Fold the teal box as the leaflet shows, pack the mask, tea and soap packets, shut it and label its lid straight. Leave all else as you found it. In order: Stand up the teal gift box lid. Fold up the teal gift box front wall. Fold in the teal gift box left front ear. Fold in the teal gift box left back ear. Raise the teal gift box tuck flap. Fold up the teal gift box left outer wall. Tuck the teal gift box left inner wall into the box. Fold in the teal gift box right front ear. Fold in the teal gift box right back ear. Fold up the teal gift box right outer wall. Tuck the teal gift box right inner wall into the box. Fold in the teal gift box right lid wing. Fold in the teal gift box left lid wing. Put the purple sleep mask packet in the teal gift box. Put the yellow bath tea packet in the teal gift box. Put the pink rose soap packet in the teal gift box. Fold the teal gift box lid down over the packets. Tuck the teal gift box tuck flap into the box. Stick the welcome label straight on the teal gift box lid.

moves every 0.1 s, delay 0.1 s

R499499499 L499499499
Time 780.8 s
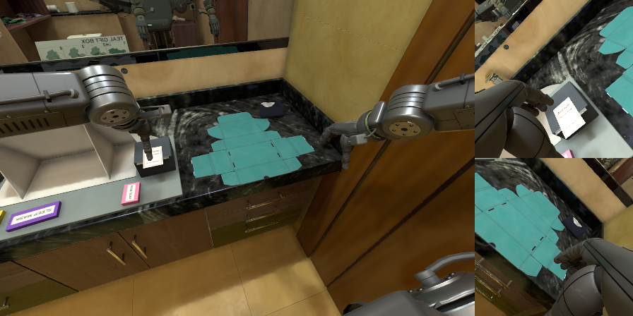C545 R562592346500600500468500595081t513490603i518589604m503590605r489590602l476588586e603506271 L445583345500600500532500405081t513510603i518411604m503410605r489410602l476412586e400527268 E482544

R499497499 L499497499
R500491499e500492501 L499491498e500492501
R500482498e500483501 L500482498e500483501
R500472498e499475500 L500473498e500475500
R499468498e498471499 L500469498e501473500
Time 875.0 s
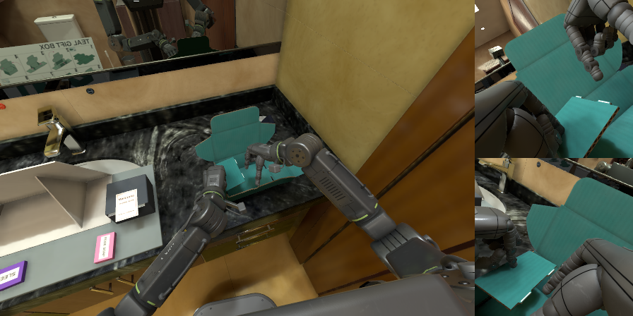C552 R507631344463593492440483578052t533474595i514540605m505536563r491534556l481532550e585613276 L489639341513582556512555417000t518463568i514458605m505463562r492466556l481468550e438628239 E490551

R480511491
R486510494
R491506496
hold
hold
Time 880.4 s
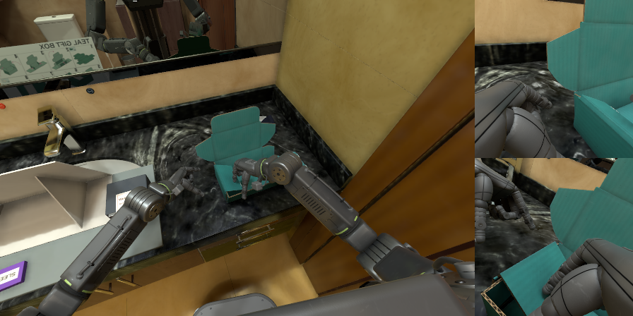C552 R498644340463593492440483578052t533474595i515540604m505536563r491534556l481532550e579618272 L469643339567571522524507403058t513509604i513413605m505463562r492466556l482467550e410618239 E490551

hold
hold
hold
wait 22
L506503508498500497500e503499512
L512507516496500494500e508499521
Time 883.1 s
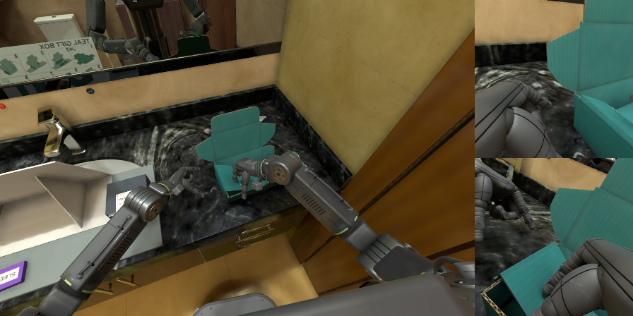C552 R498644340463593492440483578052t533474595i515540604m505536563r491534556l481532550e579618272 L469643339567571522524507403060t513511603i513413604m505463562r492466556l482467550e410618239 E490551

L517510521495500493500
L518510519495501494500
L517510514497502495500
L517508510498503495500
L516508507499503496500
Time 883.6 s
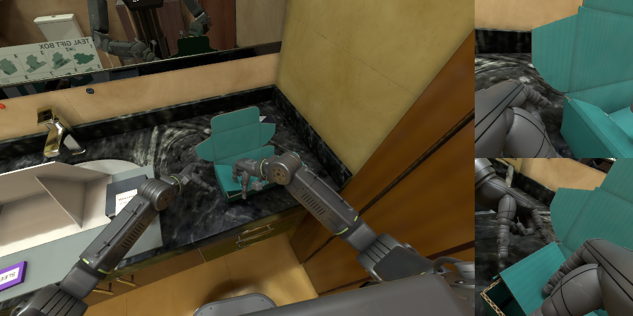C552 R498644340463593492440483578052t533474595i515540604m505536563r491534556l481532550e579618272 L476647346574565516523499403060t513511603i513413604m505463562r492466556l482467550e414618248 E490551

L515508506499503496500
L512505502
L509502498
hold
hold
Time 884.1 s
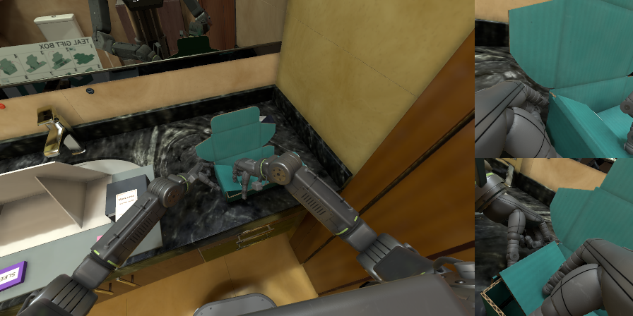C552 R498644340463593492440483578052t533474595i515540604m505536563r491534556l481532550e579618272 L481650348577562513520497402060t513511603i512412604m505463562r492466556l482467550e418618252 E490551

hold
Li501498499
hold
hold
hold
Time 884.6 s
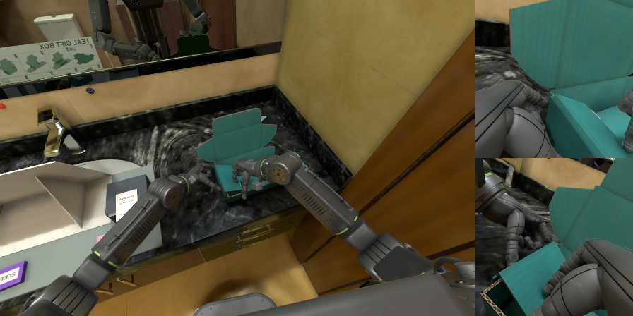C552 R498644340463593492440483578052t533474595i515540604m505536563r491534556l481532550e579618272 L481650347577562513520497402060t513510603i513412604m505463562r492466556l482467550e418618252 E490551

hold
Li500497499
hold
Li500497499
Rt500501500 Li500499500
Rt499506504 Li500501500
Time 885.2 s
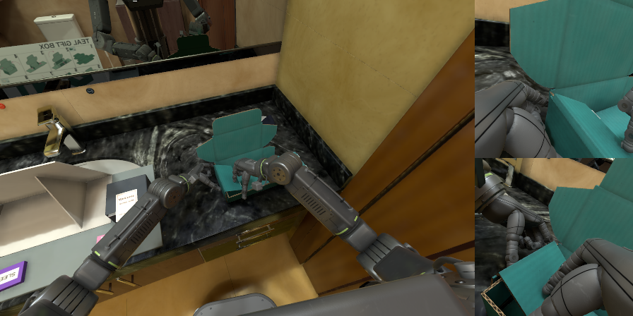C552 R498644340463593492440483578052t533474594i515540604m505536563r491534556l481532550e579618272 L481650347577562513520497402061t513510603i513410603m505463562r492466556l482467550e418618252 E490551

Rt499514507
Rt499519508
Rt499516506
Rt498522505
Rt497523502
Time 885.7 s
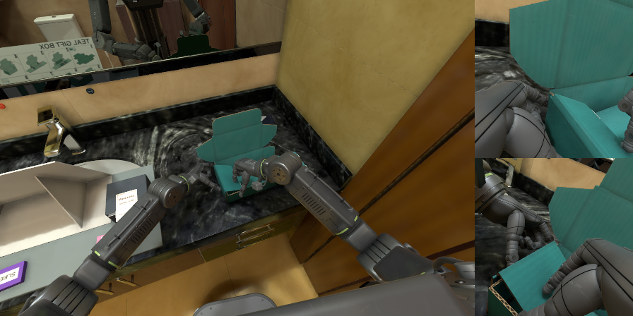C552 R498644340463593492440483578036t532490602i514540604m505536563r491534556l481532550e579618272 L481650347577562513520497402061t513510603i513411603m505463562r492466556l482467550e418618252 E490551

Rt497520500
Rt499509498
Rt503495498
Rt503480497 Li500502501
Rt501486500
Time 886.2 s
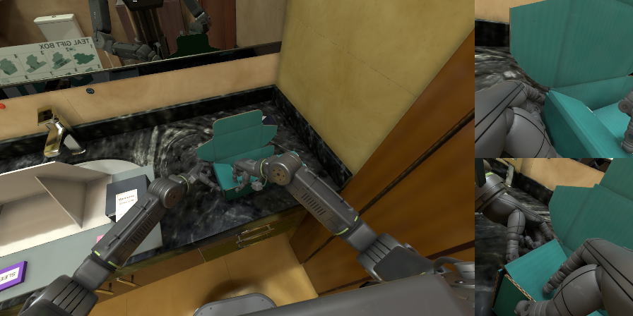C552 R498644340463593492440483578019t531507603i514540605m505536563r491534556l481532550e579618272 L481650347577562513520497402062t513510603i513410603m505463562r492466556l482467550e418618252 E490551

hold
Rt499500501 Li500503501
hold
Rt500502500
Rt499503500 L501500498
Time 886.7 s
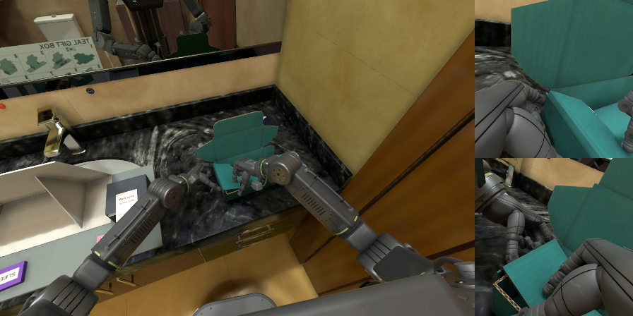C552 R498644340463593492440483578033t532493603i514540604m505536563r491534556l481532550e579618272 L481650347577562513520497402061t513511603i513411604m505463562r492466556l482467550e418618252 E490551

Rt499503500 L502499497500499500500i500502500
Rt499503500 L503499496500498500500i500503501
L503499495i500504501
Rt502500500 L503499495500498500500i500505501
Rt504498500 L503499495500498500500i500506501
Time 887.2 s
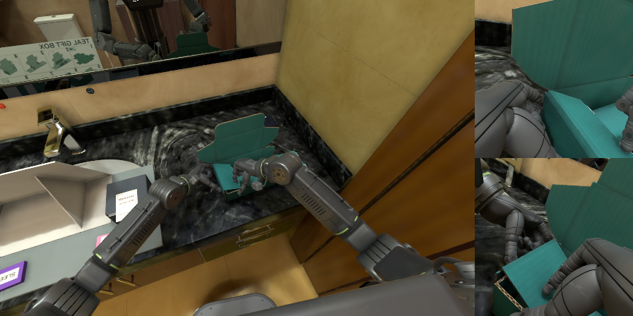C552 R498644340463593492440483578029t531496603i515539604m505536563r491534556l481532550e579618272 L482650347577562515521497402060t512510603i513412604m505463562r492466556l482467550e419619250 E490551

L502499496500498500500i501506502
Li501506502
L501499498i501506502
Li501507501
Li501506501
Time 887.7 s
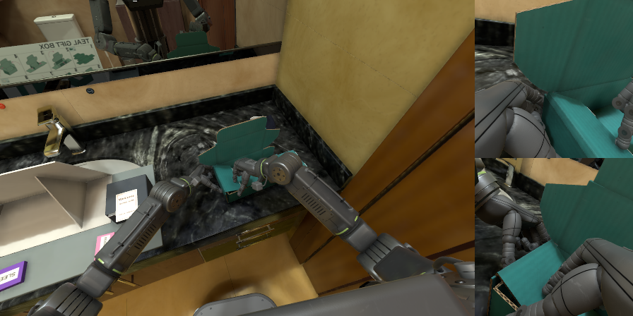C552 R498644340463593492440483578033t535492603i515539604m505536563r491534556l481532550e579618272 L483650346576563516523497403059t512511603i513416605m505463562r492466556l482467550e420620249 E490551

hold
Lt501499500i500505501
hold
Li500506501
hold
Lt501499500i501505501
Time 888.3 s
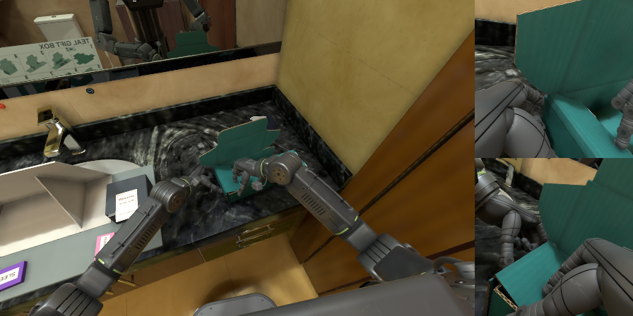C552 R498644340463593492440483578033t535492603i515539604m505536563r491534556l481532550e579618272 L483650346576563516523497403057t513511603i513420606m505463562r492466556l482467550e420620248 E490551

hold
Lt501499500
Lt502498500
Lt502497501
Lt503497501
Lt503497501
Lt502497501
Lt501498500
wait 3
Lt502499500
hold
hold
Lt503499500
hold
hold
Li500504501
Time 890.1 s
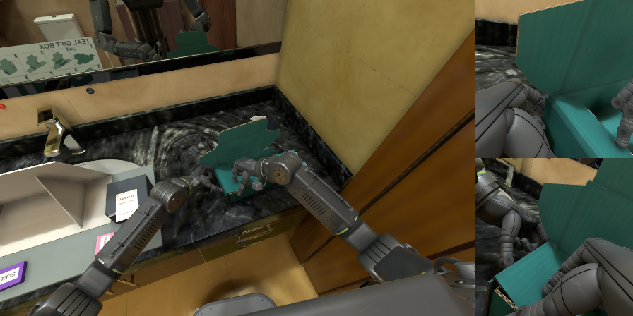C552 R498644340463593492440483578033t535492603i515539604m505536563r491534556l481532550e579618272 L483650345576563516523497403053t514507603i513421606m505463562r492466556l482467550e420620248 E490551

Lt503500500
Lt504500500
hold
Li500503500
R499501499 L501500499500499500500i500502500
R499504499 L501500499500498500500t501499500i500501500
R499507499 L502499499500496500500t503499500
R498510498 L502499499500496500500t501499500
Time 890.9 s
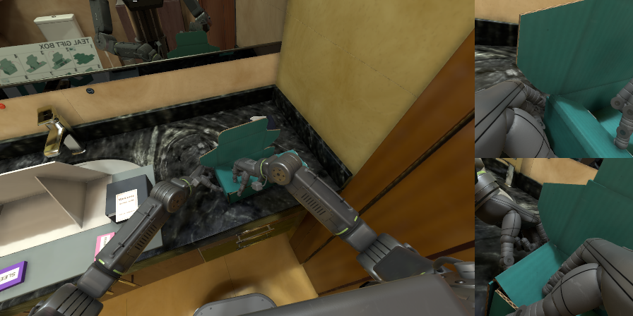C552 R498644340463593492440483578033t535492603i515539604m505536563r491534556l481532550e579618272 L483650346576563517524497403053t515508603i513421606m505463562r492466556l482467550e421621248 E490551

R498509498 L502499499t503499500i500501500
R498506498 L501500499500498500500t502499500
Lt503499500
Rt493503501 Lt501500500
Rt489505502 Lt503500500
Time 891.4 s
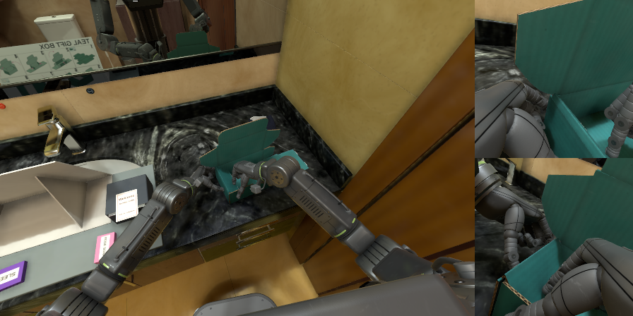C552 R498647340463593492440483578033t536492602i515540604m505536563r491534556l481532550e578619271 L483650346576563519527497404053t515507603i513420606m505463562r492466556l482467550e423622247 E490551

Rt487507502 Lt501500500
Rt490507501 Lt502500500
Rt495504501 Lt500499500
Rt502502500 Lt498502501
Lt496503501
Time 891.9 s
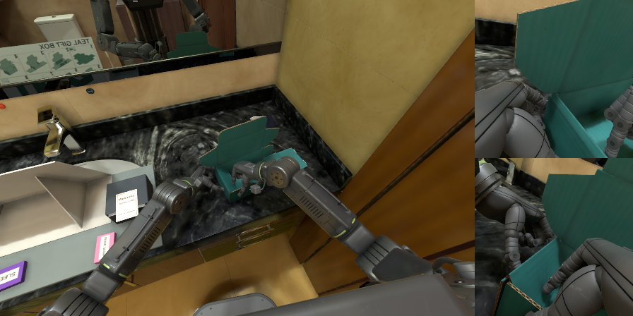C552 R498648340463593492440483578029t524497604i514541605m505536563r491534556l481532550e578619271 L483650346576563520528497404053t516507603i513420606m505463562r492466556l482467550e423622247 E490551

hold
Rt510496499
Rt509498499
Rt507501500 Li500503501
Rt505501499
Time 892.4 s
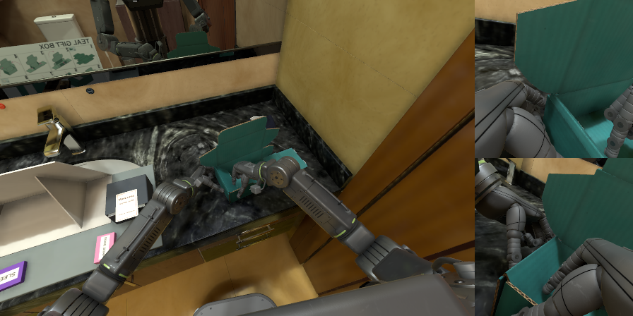C552 R498648340463593492440483578033t533493603i514540604m505536563r491534556l481532550e578619271 L483650346575563520528497404056t513510603i513420606m505463562r492466556l482467550e423622247 E490551

Rt501501500
Rt498501500
Rt494501501
Rt492501501 Li501502500
Rt493500501
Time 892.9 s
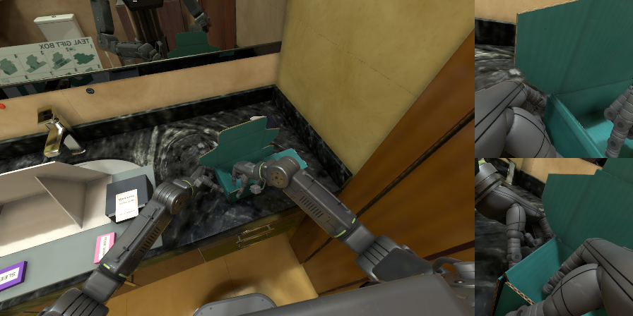C552 R498648340463593492440483578031t533495603i515540604m505536563r491534556l481532550e578619271 L483650346575563520528497404056t513510603i513420606m505463562r492466556l482467550e423622247 E490551

Rt496499500
Rt501499500 Lt500501500
Rt504501500
Rt504504501
Rt504506501
Li500502501
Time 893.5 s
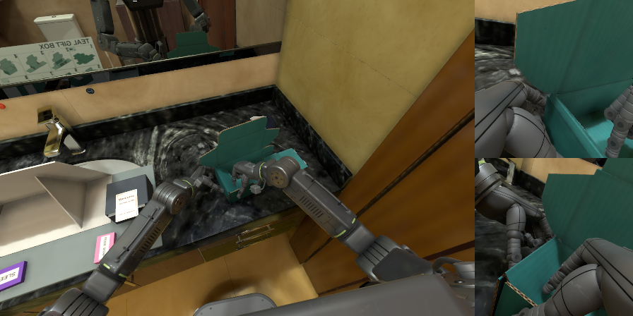C552 R498648340463593492440483578032t532494603i515540604m505536563r491534556l481532550e578619271 L483650346575563520528497404057t513511603i514420606m505463562r492466556l482467550e423622247 E490551

hold
hold
Rt497497500
Rt495496499 Li500503500
Rt493497499 Li500502500
Rt494501500
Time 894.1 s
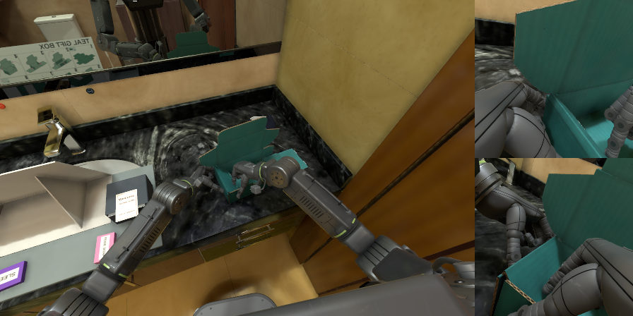C552 R498648340463593492440483578032t532493603i515540604m505536563r491534556l481532550e578619271 L483650346575563520528497404057t512511603i513419606m505463562r492466556l482467550e423622247 E490551

Rt498501500 Li499501500
Rt502500500
Rt506501500 Lt501499500
R499502499501500501500
R499504498503500502500 Li500501500
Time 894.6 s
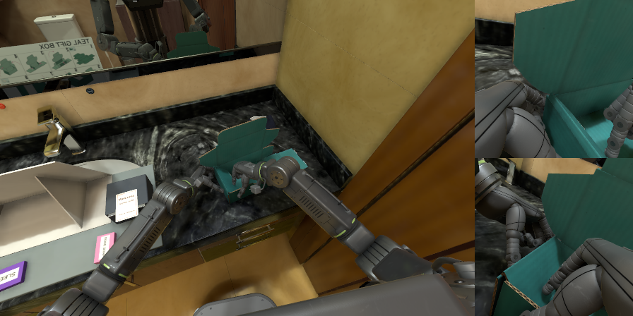C552 R498648340463593492440483578032t531493603i515539604m505536563r491534556l481532550e578619271 L483650345576563520528497404057t512511603i512419606m505463562r492466556l482467550e423622247 E490551

R499506497504500502500
R499506497505500502500t499501501
R499506497505500502500t497502501
R498506497505500502500t496502501 Li501502501
R497507496505500502500
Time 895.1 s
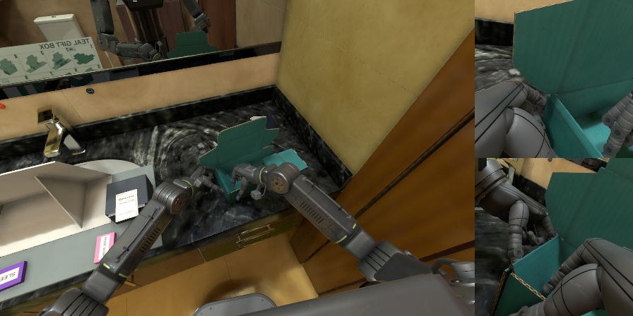C552 R497650340460592498441476577031t532494603i515540604m505536563r491534556l481532550e579619268 L483650346575563520528497404057t513510603i512419605m505463562r492466556l482467550e423622247 E490551

R497507496504500503500t500501500
R497505497503500502500t504500499
Rt504499499
Rt504498499
Li500501500
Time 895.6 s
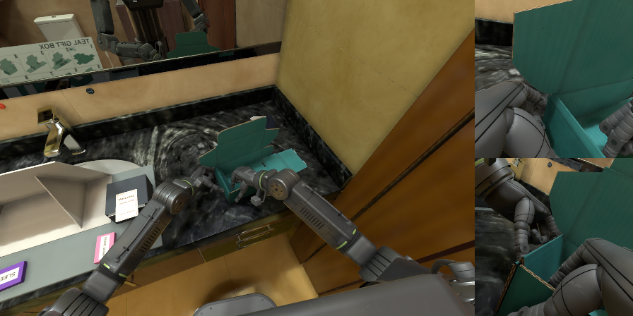C552 R496652339458591502442471576031t534494603i515540604m505536563r491534556l481532550e579620266 L483650346575563520528497404056t513510603i513419606m505463562r492466556l482467550e423622247 E490551

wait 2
Li500500499
Li500500499
Li500499500
Lt500501500i500501501
Li500496500
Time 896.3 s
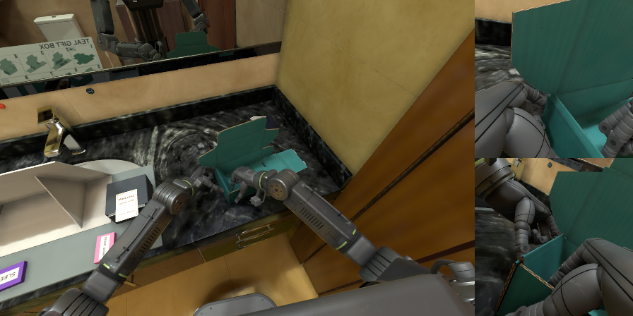C552 R496652339458591502442471576033t535493602i514540604m505536563r491534556l481532550e579620266 L483650346576563520528497404057t513510603i513418605m505463562r492466556l482467550e423622247 E490551

Li500494499
Li500493498
Rt496502501 Lt500499500
Rt493503502
Rt490504502
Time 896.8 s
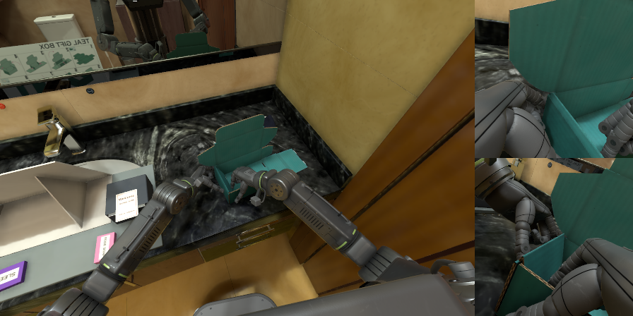C552 R496652339458591502442471576032t534494603i514540604m505536563r491534556l481532550e579620266 L483650346575563520528497404060t512511603i513413604m505463562r492466556l482467550e423622247 E490551

Rt491504502
Li499497499
Rt501500500
Li500497499
Li500499500
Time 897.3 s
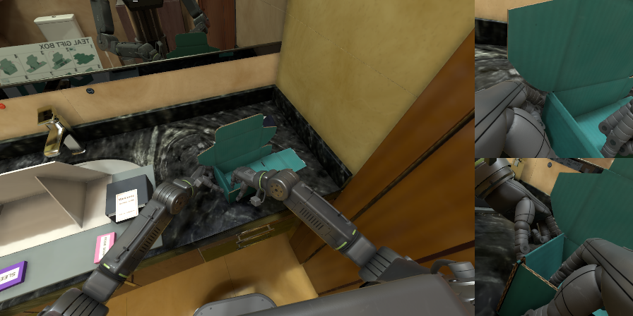C552 R496652339458591502442471576030t526496604i514541605m505536563r491534556l481532550e579620266 L483650346575563520528497404061t512510603i512411604m505463562r492466556l482467550e423622247 E490551

Rt509497498
Rt511495497 Li500501500
Rt509495497
Rt502498499
Rt496501501
Rt495503502
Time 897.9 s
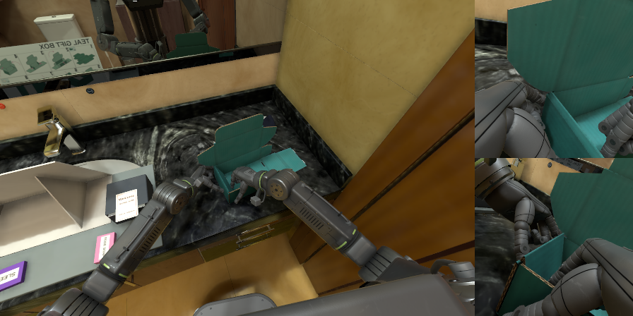C552 R496652339458591502442471576035t537491601i514541605m505536563r491534556l481532550e579620266 L483650346576563520528497404061t512510603i512411603m505463562r492466556l482467550e423622247 E490551

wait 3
Rt499500500
Rt498500500
hold
R499501499t499500500
R497502497502500501500
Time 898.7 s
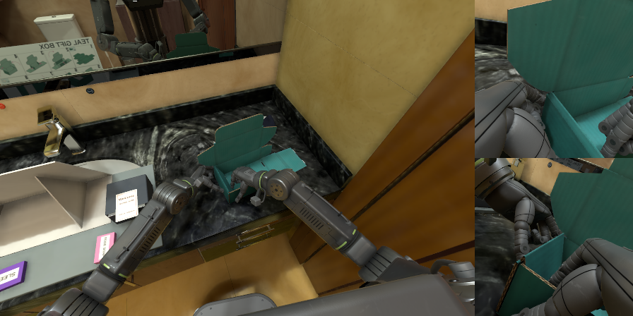C552 R496652339458591502442471576032t531494603i514541605m505536563r491534556l481532550e579620266 L483650346575563520528497404061t512510603i512411603m505463562r492466556l482467550e423622247 E490551

R495503496t501500500
hold
R497501498
hold
Lt502500500
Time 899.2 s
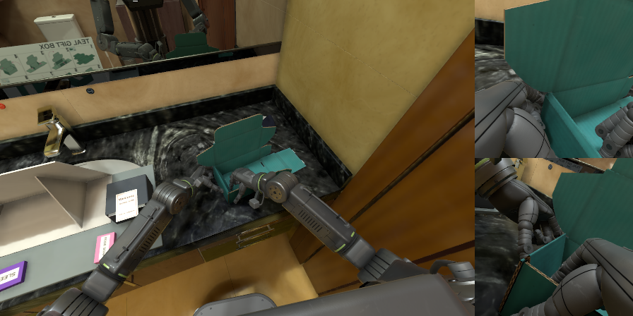C552 R495653338457590504442469575032t531494603i514540604m505536563r491534556l481532550e578621265 L483650346576563519528497404061t511511603i512411603m505463562r492466556l482467550e423622247 E490551

R500499499
hold
L500499499
Lt502499500
Lt503498500
hold
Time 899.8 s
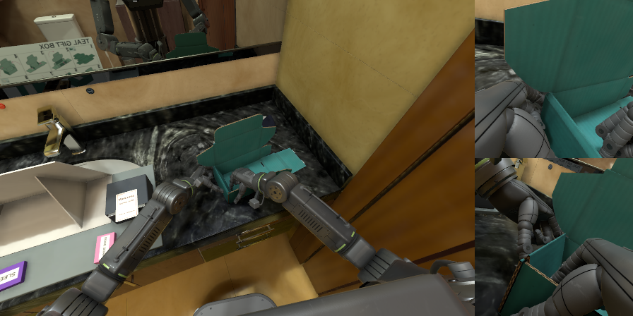C552 R495652338457590504442469575032t532494603i514540604m505536563r491534556l481532550e578621265 L483650345576563519527497404061t512511603i512411603m505463562r492466556l482467550e423622247 E490551

Lt503497501
Lt504496501
hold
hold
Lt504498500
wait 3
